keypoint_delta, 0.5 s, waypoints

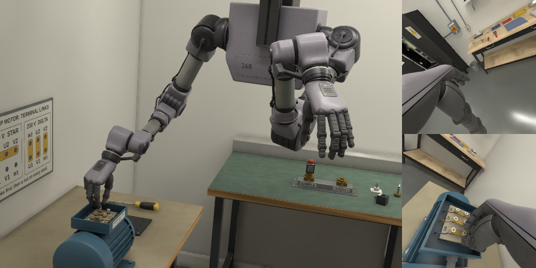R -279 658 1524, 0 100 1, -51 1 -86, 13, tips 15 32 124, 22 61 125, 5 61 125, -11 40 66, -27 37 59. L 271 284 1053, 0 100 0, -24 0 97, 96, tips 15 12 123, 26 -105 124, 5 -106 125, -16 -106 122, -40 -102 103. Base. Camera 883, 2 26 97, 100 -7 0

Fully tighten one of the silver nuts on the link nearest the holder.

R497499500473501497528501501t500500500i500500500m500500501r500500500l500500500 L500500500500501500500501500 B500500500
